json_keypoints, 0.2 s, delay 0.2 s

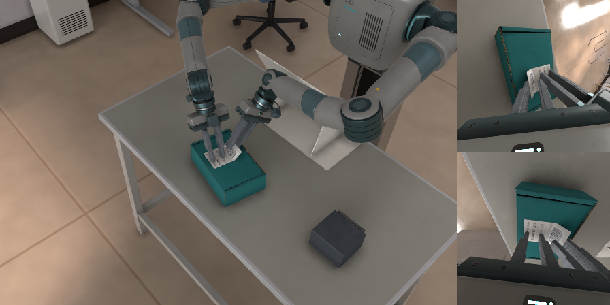R 674 -120 93, 12 41 -91, -96 27 0, 27. L 609 -110 106, 56 -15 -82, 79 -22 58, 22. Base. Camera 1396 643 1285, -48 -47 -75, -71 71 1
{"right": {"points": [659.8, -169.3, 202.0, 696.4, -126.7, 93.5, 651.6, -114.1, 93.3]}, "left": {"points": [542.3, -91.4, 204.2, 625.8, -114.1, 118.4, 592.3, -105.0, 93.9]}, "base": [0.0, 0.0, 0.000]}

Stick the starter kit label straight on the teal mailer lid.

{"right": {"points": [660.4, -169.4, 200.1, 696.9, -126.7, 91.5, 651.8, -114.1, 91.4]}, "left": {"points": [532.1, -88.3, 204.1, 615.5, -111.0, 118.2, 582.0, -101.9, 93.7]}, "base": [0.1, 0.0, 0.000]}
